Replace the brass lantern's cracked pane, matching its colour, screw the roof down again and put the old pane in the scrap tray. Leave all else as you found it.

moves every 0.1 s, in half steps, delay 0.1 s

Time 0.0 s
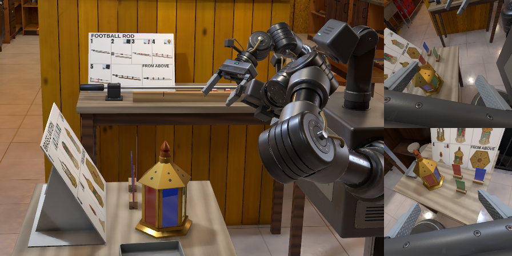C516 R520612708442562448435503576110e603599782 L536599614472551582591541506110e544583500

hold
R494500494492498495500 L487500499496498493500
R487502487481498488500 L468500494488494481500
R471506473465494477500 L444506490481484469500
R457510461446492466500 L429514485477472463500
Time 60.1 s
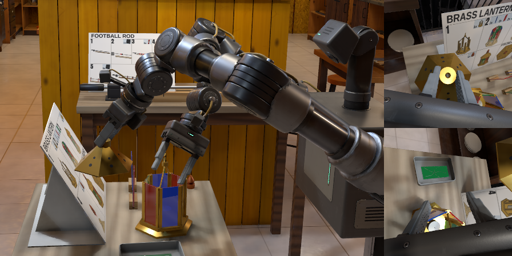C516 R486640622463580453414451484060e512568717 L449615600444580522537500593029e530566542

R489488611507506474497e532510593
R491498588503504479500e526516571
R495502567502502485495
R495508564502502485500
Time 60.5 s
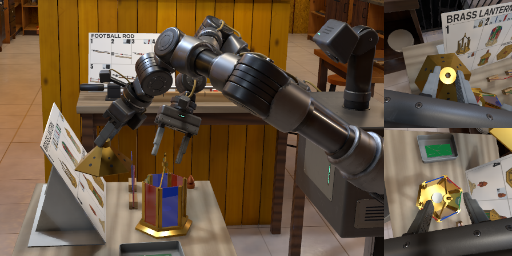C516 R484638642475587457407466486052e517571732 L448615601444580522537500593029e530566542

R495512576501502483495
R494518593498502478500
R494524607494504475500
R493528613491504475500
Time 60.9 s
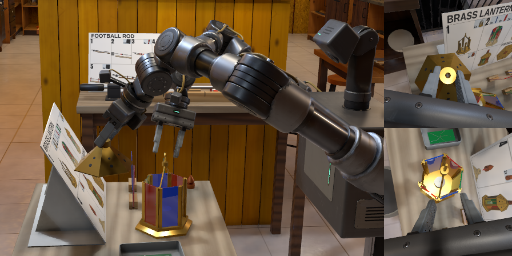C516 R483641657485589457403478487047e522578745 L448615600444580522537500593029e530566542

R494532612490504476500e543550577
R497532608488504477500e544544567
R499530600486504478500
R499524581487504482500
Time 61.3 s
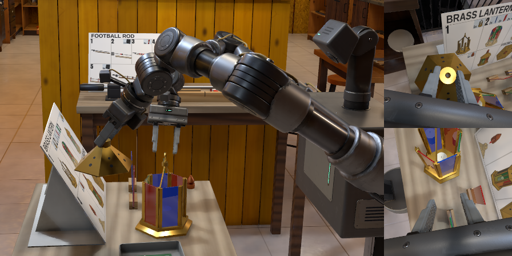C516 R482647679498587450401493491047e530587759 L448615601444580522537500593029e530566542

R498518558493502488500
R499510529496502493500
hold
R502500499500500500500
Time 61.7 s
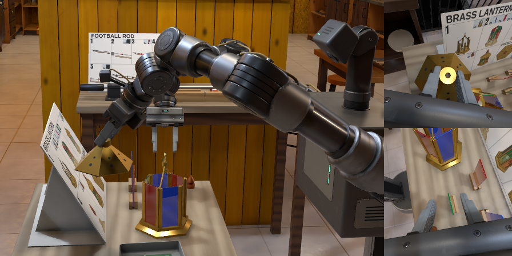C516 R482650689504584445400500493047e533591763 L448615601444580522537500593029e530566542

hold
hold
R499514498500496500477
R496530498500492500468
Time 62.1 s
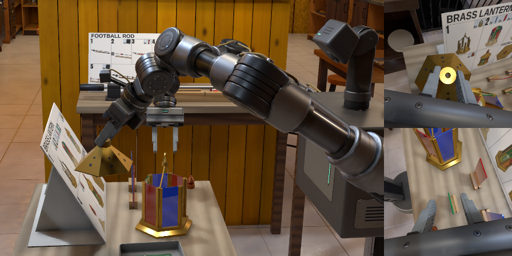C516 R482650689504584445400500493047e532591763 L448615601444580522537500593029e530566542

R496542498
R499542498500496500500
R500536500
R500526500
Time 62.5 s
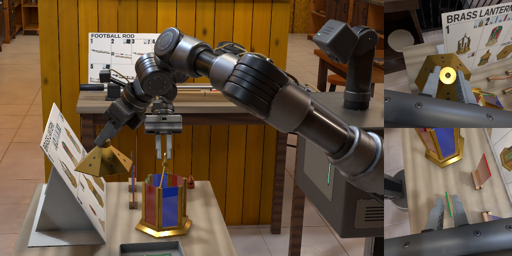C516 R481658688506584446401500489015e530594762 L448615600444580522537500593029e530566542

R500514500
hold
hold
R502498499500500500485
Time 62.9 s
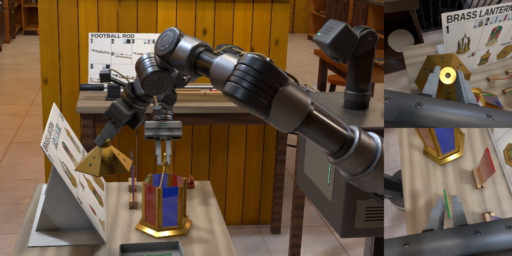C516 R481660688506584446401500489015e530595762 L448615600444580522537500593029e530566542

hold
hold
R500500500
hold
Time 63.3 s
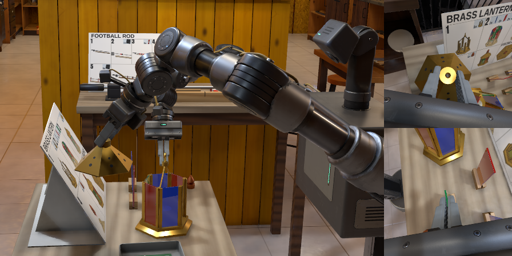C516 R481660688506584446401500489002e530595762 L448615601444580522537500593029e530566542

hold
hold
R503486501
R503472501
R502456499
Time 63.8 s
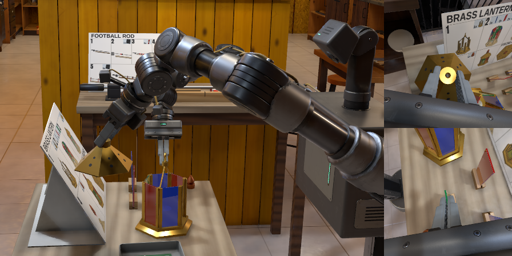C516 R481658688506584446401500489002e531594762 L448615601444580522537500593029e530566542

R502452499
R502454499
R500466500
R500482500
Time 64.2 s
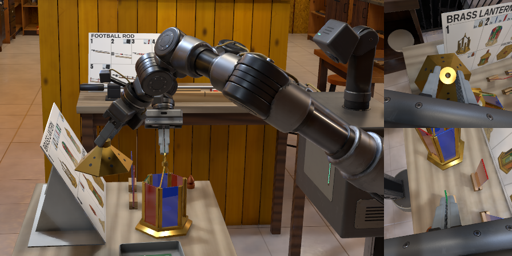C516 R482650688506584446401500489002e531591761 L449615600444580522537500593029e530566542

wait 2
R500498500
hold
R504490491500502500500
R510476475502504499500
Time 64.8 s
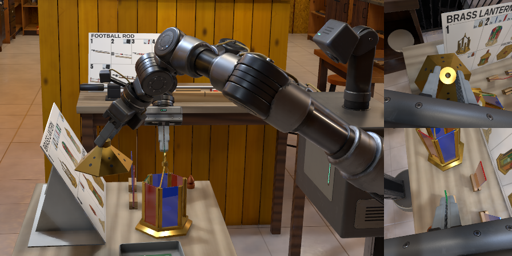C516 R482649688506584446401500489002e531590761 L448615601444580522537500593029e530566542

R519456451502508499500e499472487
R526438432502510499500
R530426420502514499500
R531422414502514499500
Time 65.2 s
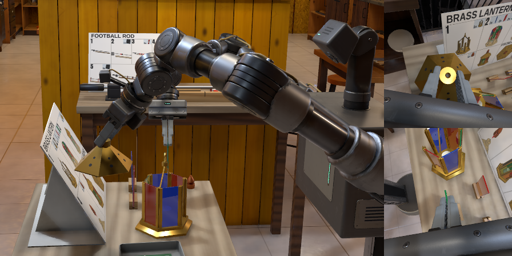C516 R486638676503584447400501496002e530584758 L448615600444580522537500593029e530566542

R530426413501514497500
R530432408501514497500
R529444402499516498500e480452449
R526456394498516501500
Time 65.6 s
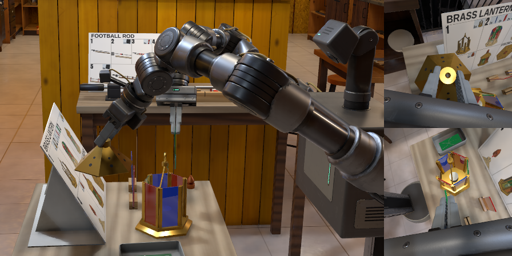C516 R491625659499585447400502506002e527575749 L448615601444580522537500593029e530566542

R525472388499518503500
R521488386498518504500
R517504402498516504500
R510520433497512502500
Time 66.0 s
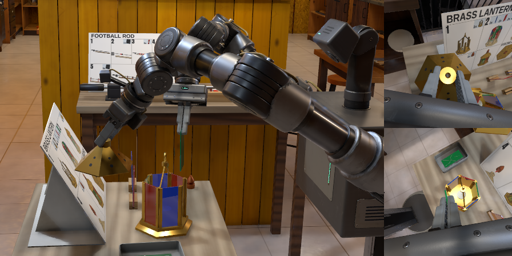C516 R495622638491585447401500517002e520568735 L448615600444580522537500593029e530566542

R505524466
R503516489
hold
hold
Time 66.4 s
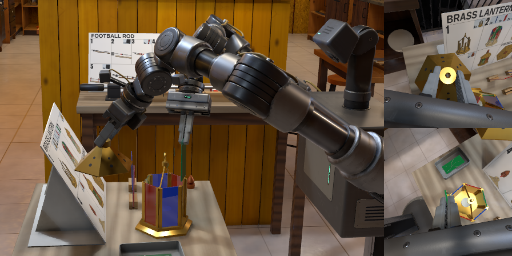C516 R496625633489584447402500520002e518569732 L448615601444580522537500593029e530566542

hold
R500508500
R500516500
R500520500e500502500
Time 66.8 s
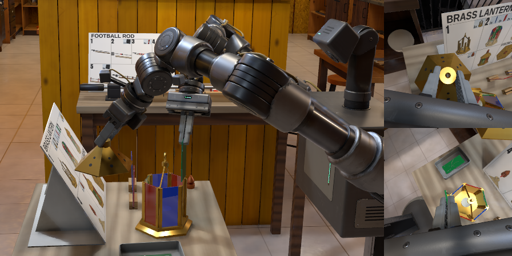C516 R496627633490584447402500520002e517570732 L448615600444580522537500593029e530566542

R500516500e500502500
R500510500
hold
hold
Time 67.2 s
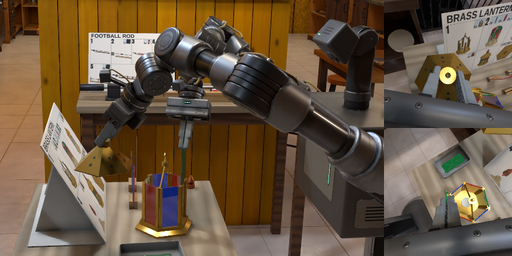C516 R496629633490584447402500520002e517570732 L448615600444580522537500593029e530566542

hold
R500520500
R500544500
R501566502
R501572502
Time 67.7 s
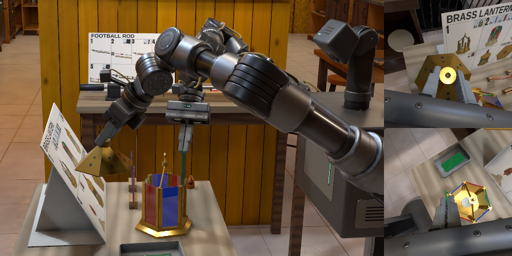C516 R496634633489584447402500520002e515574732 L449615600444580522537500593029e530566542

R500574500
R500574500
R500564500e482532494
R501548502
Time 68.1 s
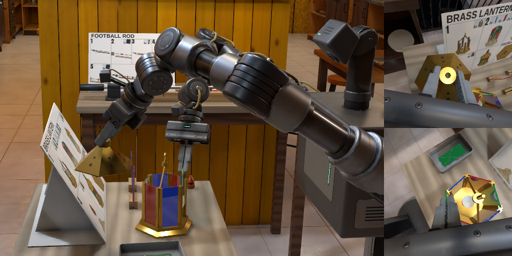C516 R496649633490584447402500520002e510582731 L449615600444580522537500593029e530566542

R500532500
R500524500
R500514500
hold
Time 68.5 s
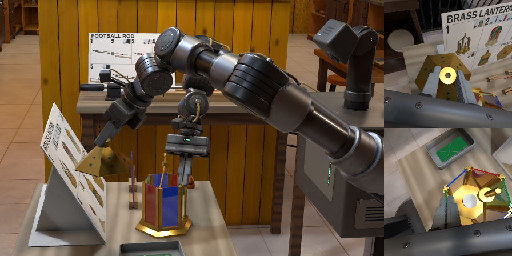C516 R496655633490584447402500520002e509585731 L449615601444580522537500593029e530566542

hold
R500500500501500502515
hold
hold
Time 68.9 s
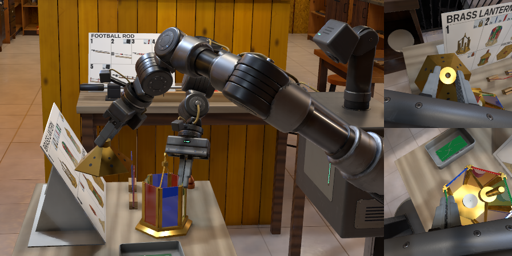C516 R496655633489584447402500520009e509585731 L448615601444580522537500593029e530566542

hold
R500496500 L504498502
R500476500 L518498517500502500500
R500452504 L530496533500504500500
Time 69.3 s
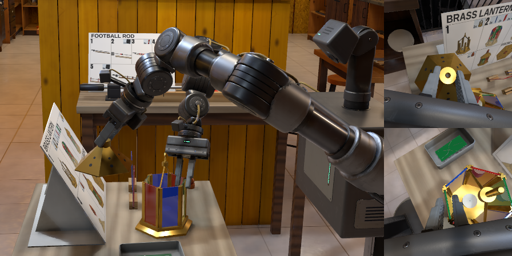C516 R496654633489584447402500520017e509584731 L449615601444580523537500593029e531566542

R504432528502500496500 L537494541500504500500
R507426557506500491503 L538494542500506500500
R508438589511500491500 L543494546500506500500
R507460609515498490507e557478566 L548494555500508500500e509482518
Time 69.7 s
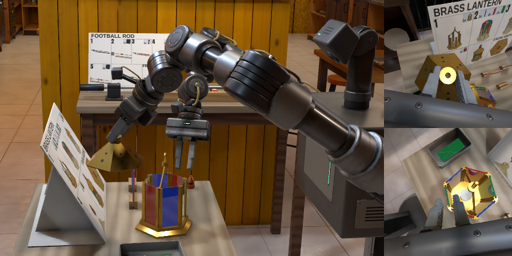C516 R497641643492586450402503520020e517578738 L457615609445580524540500592029e531564544

R507490621518498491500e554490563 L561492568500508500500e511478526
R506512619522496493505e544498552 L572494578500510500500e510478531
R505528603521496496500e530506538 L579494585500512500500
R503534581520496497505 L575496583500512500500
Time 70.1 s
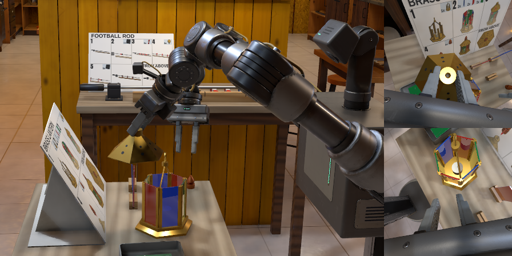C516 R498642664497592461402504518032e526577749 L470613624446580528546500589029e533560549

R504536566518496498500 L569500573502510499500
R506538562518496498510 L559504560500508500500
R507552576521494499500 L545512545500508500500
R508564592526492500505 L529524531
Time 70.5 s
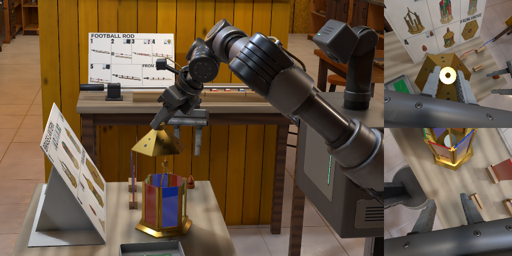C516 R499649678499596472401503516047e528580753 L481614636448580531551500586029e534558556

R508572603528490499500e511518521 L515550517
R508572603529488501500e511518521 L506572506
R510572602526488500500e515514521 L502574499
R511568597526488500500e513512518 L500556500
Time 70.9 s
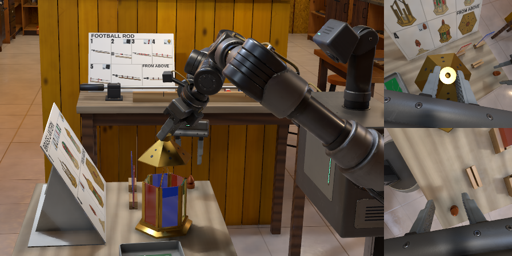C516 R500664697500599489400501509052e530584758 L483626638449580531552500585029e530563557

R508552580522492501500 L500528500
R507536560515494502500
R503518531 L502500499
R502508511504498500500
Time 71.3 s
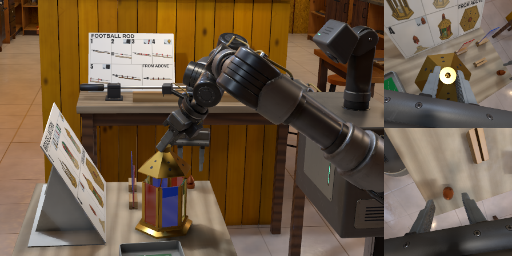C516 R501672710500600499400500504052e532587760 L483630638449580531552500585029e528565557

hold
hold
R502498499
R502510499500500500495 L502502499
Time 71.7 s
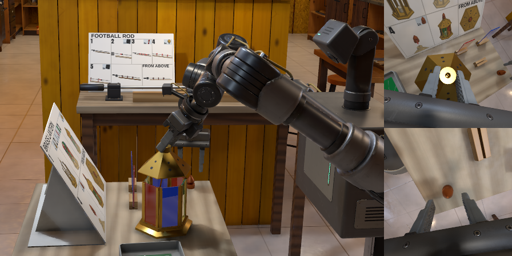C516 R501672710500600500400500504052e531586760 L483630638449580531552500585029e528565557

R501530497 L502512499
R501548497500500500488 L499522498
R499552498 L499528498
R500546500 L500526500
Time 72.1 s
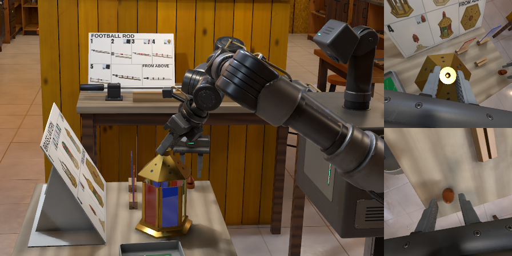C516 R502679709501600500400501504040e529590759 L483634638449580531552500585029e527567557

R500536500 L502524499
R502522499 L502518499
R500512500
hold
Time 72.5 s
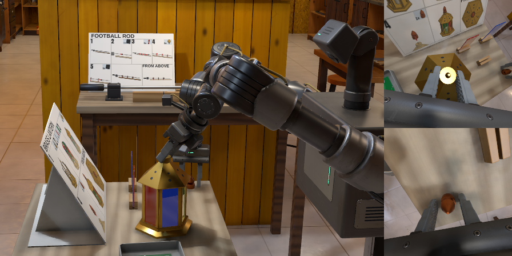C516 R502685710500600500400500504040e527594759 L483637638449580531552500585029e526570557

R500500500
R502498499500502500460
hold
R499498498500500500500
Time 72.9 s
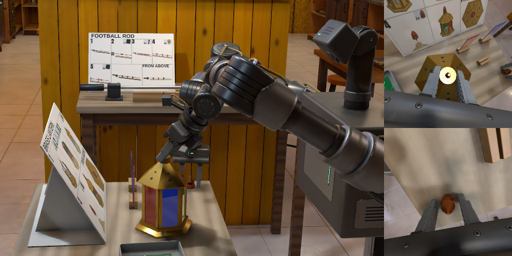C516 R502685709500600500400500505026e527594759 L483637638449580531552500585029e526570557

hold
R500500500
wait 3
L500502500500500500523
hold
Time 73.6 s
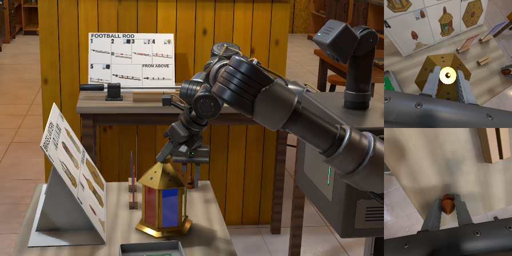C516 R501685709500600500400500504025e527594759 L483637638449580531552500585029e526570557

hold
hold
hold
hold
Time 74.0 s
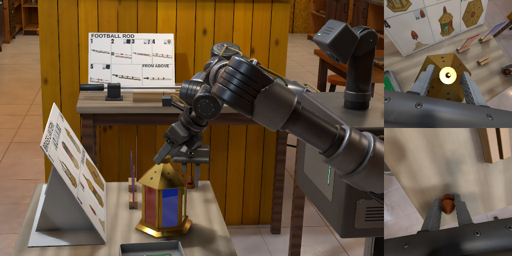C516 R502685709500600500400500504025e527594759 L483638638449580531552500585052e526570557

R500496500 L502496499
R500476500 L508480495
R499454494498498501500e513470501 L519460488
R494434475494490501500 L527450479
R491428451490480504500 L529452468499498498505
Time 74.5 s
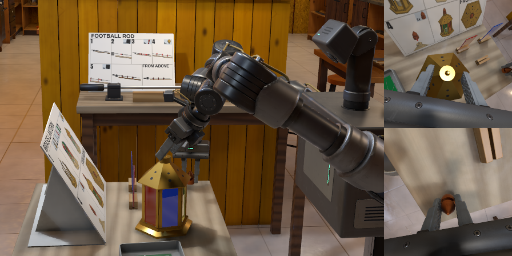C516 R501678708500600499400500502025e529589759 L486632636449580531552500585052e528566555

R484432432488470503500 L523470457
R481440420488464503500 L517486447498496497524
R479442417491462501500 L516496424498492497500e522488441
R480440416496460500500e472448440 L521496405497490495531e529488425
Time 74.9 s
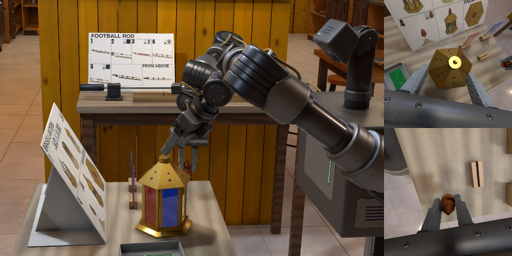C516 R498665694499600491402497481025e526582753 L490628626449581529550500587076e532562546

R480434416498460501500e472442428 L527498389497490495500e534492411
R480430416501460502500e473440423 L528498386497490495520e534498408
R480432416503460501500e475444419 L527500389497490495500e538500410
R481434417504460502500e480446416 L525500397496490493500e540502416
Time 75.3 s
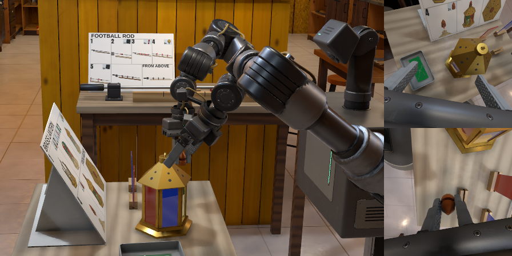C516 R494653678501600492411497455025e521571738 L495627605449583525544500590110e539561529

R481434417504462502500e485446412 L522500418497492495500e534504434
R481432417504462502500e491448409 L515500441498494497500e525504454
R481432417504460502500e496448406 L507500470
R480434416504460502500e506442400 L503500489499498498500
